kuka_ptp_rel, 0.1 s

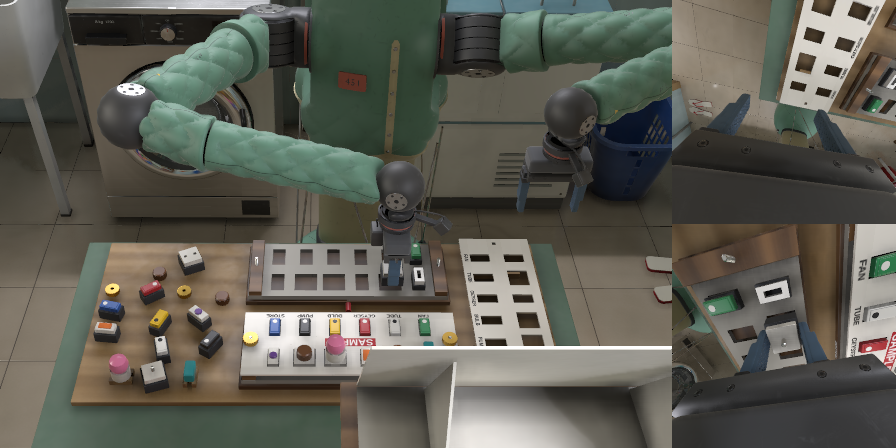R joints 104 24 -98 108 -79 84 -12, 676 60 69, 0 0 -100, 100 7 0, 41. L joints 138 65 -123 124 112 -90 58, 592 343 181, 0 0 -100, 7 -100 0, 90. Torso joints 517. Base. Camera 1801 -2 1232, -73 -3 -68, -6 100 2

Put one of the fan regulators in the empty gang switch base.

R: GRIP(31.8)
